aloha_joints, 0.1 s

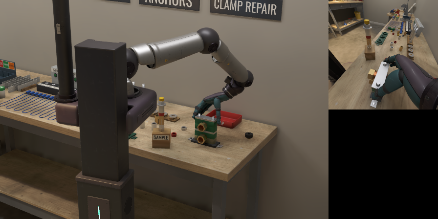R joints 41 83 20 48 6 88 -101, 490 -199 114, -49 11 -87, 21 98 0, 96, tips 15 -12 123, 21 106 124, 4 106 125, -12 106 122, -28 103 103. Torso joints 844. Base. Camera -1503 -717 969, 88 31 -37, 34 -94 0
[0.720, 1.451, 0.354, 0.835, 0.100, 1.544, -1.768, 1.00, 0.015, -0.012, 0.123, 0.021, 0.106, 0.124, 0.004, 0.106, 0.125, -0.012, 0.106, 0.122, -0.028, 0.103, 0.103, 0.844, 0.000, 0.000, 0.000]

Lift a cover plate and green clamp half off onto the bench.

[0.718, 1.454, 0.354, 0.831, 0.100, 1.545, -1.768, 0.85, 0.015, -0.001, 0.124, 0.021, 0.097, 0.125, 0.004, 0.093, 0.125, -0.012, 0.095, 0.122, -0.027, 0.095, 0.107, 0.844, 0.000, 0.000, 0.000]
